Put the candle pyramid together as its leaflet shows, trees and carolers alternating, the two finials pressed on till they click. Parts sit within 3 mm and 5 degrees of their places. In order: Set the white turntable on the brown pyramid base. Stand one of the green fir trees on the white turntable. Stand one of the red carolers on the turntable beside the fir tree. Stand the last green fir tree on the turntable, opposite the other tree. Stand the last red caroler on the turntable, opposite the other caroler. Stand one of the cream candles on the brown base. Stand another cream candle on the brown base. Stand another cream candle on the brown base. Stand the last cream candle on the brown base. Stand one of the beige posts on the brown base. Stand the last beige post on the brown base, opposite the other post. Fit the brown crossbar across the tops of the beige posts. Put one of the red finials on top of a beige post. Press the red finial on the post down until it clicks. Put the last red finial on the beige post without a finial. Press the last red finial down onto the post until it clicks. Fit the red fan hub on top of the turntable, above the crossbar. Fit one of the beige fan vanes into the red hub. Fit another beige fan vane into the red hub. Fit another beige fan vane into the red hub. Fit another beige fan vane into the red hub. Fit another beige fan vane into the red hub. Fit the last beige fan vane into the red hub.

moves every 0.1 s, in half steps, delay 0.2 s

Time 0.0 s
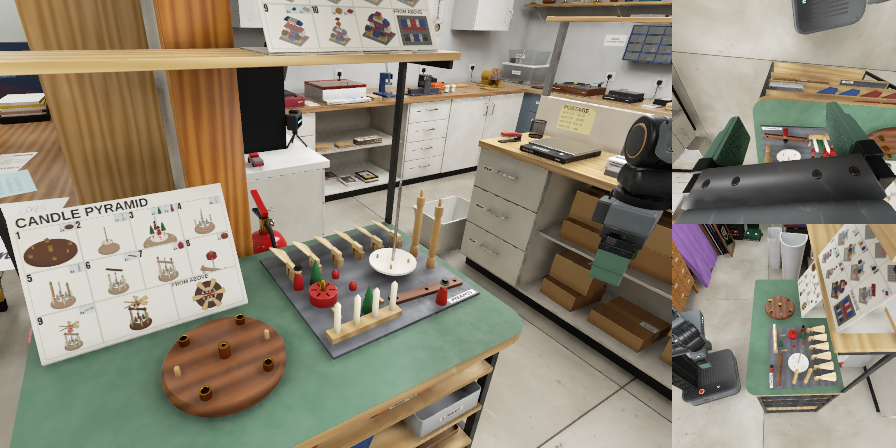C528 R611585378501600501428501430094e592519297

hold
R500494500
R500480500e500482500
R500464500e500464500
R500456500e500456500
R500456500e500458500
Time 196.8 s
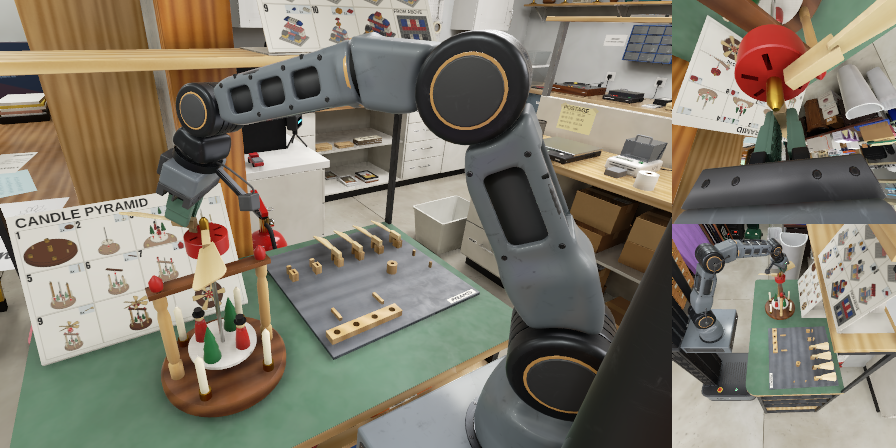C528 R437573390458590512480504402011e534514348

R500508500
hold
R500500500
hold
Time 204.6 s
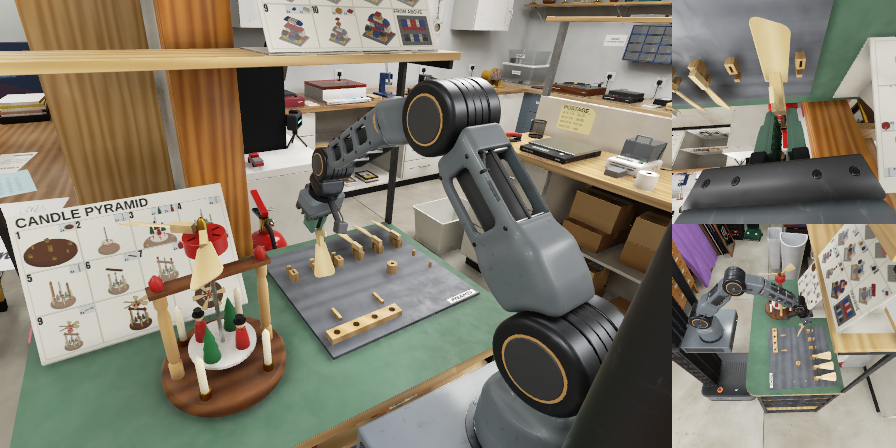C528 R483609454473592528429501429011e539526377

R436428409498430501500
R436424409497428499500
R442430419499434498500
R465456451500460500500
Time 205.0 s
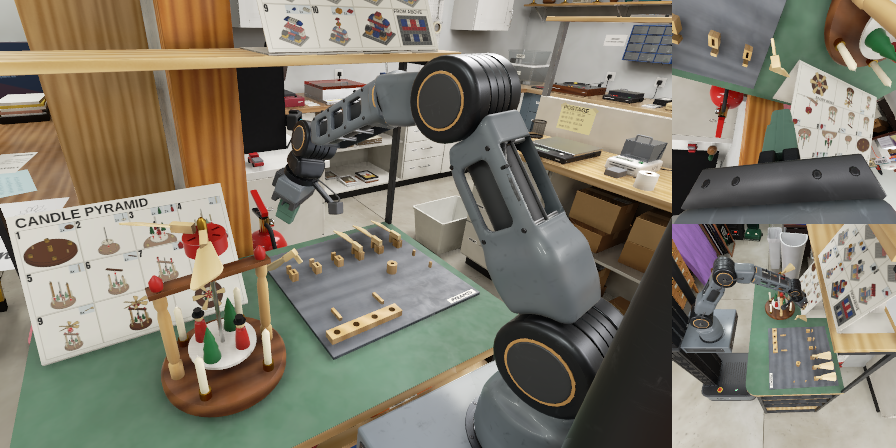C528 R469593434464593511473501404000e539520368

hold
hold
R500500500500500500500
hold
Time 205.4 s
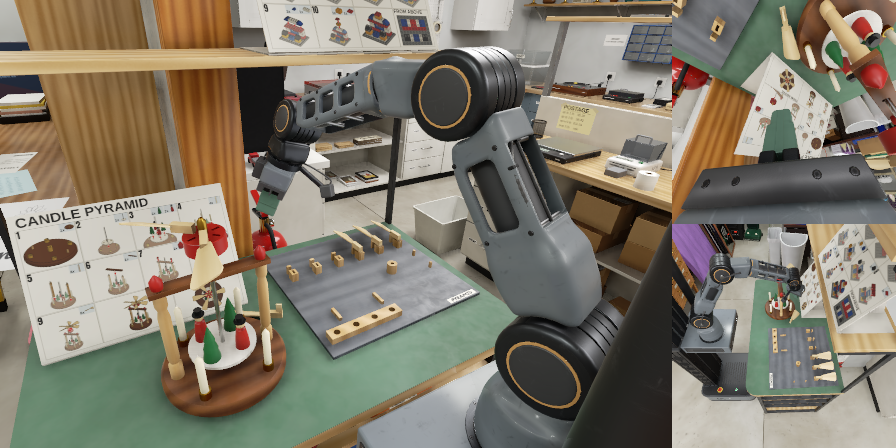C528 R465588428463593504491501400000e538519366

hold
R500512500500500500515
R501528497499500498500
R506556493498500490500
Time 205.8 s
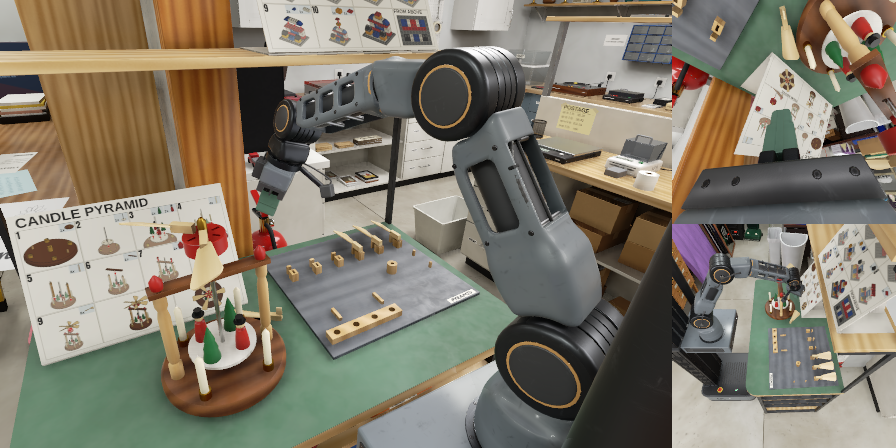C528 R465589428463593505491501400000e538519366

R512584493500500478500
R518606491500498460500
R524620489499498441500
R524622489501498434500
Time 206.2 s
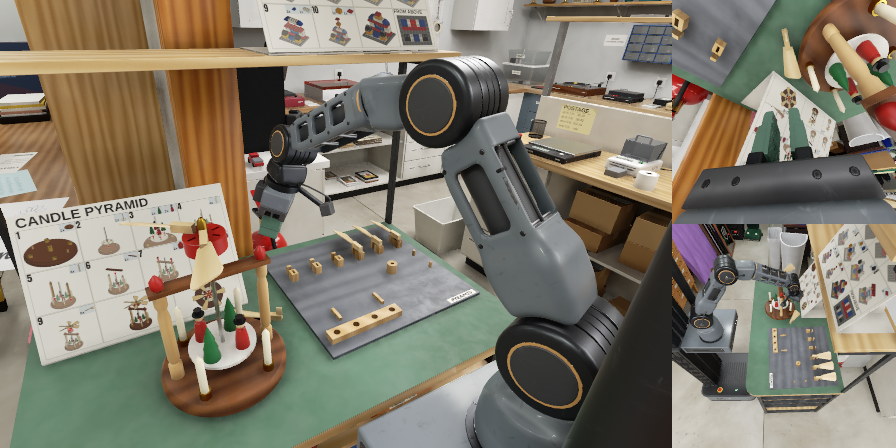C528 R468609426485599503492502400015e532524369

R523620487501498434500
R518608487501500446500
R513592489503500463500
R508566493501500480500
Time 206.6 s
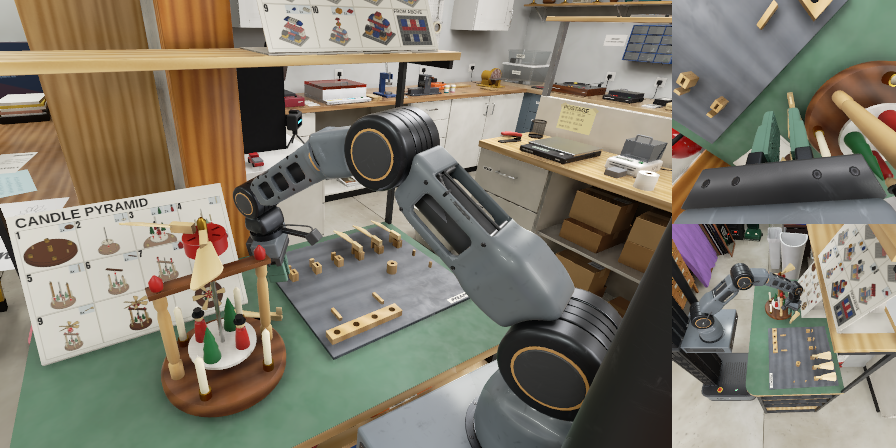C528 R472632424526597503494505400015e516542375

R505540496
R501518497
hold
hold
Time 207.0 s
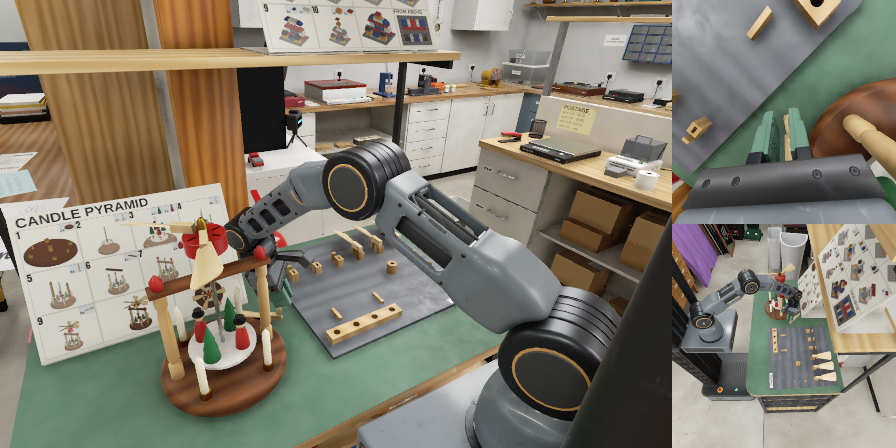C528 R473642422534594504494506400015e512550377

hold
R501510502
R501520502
R501524502
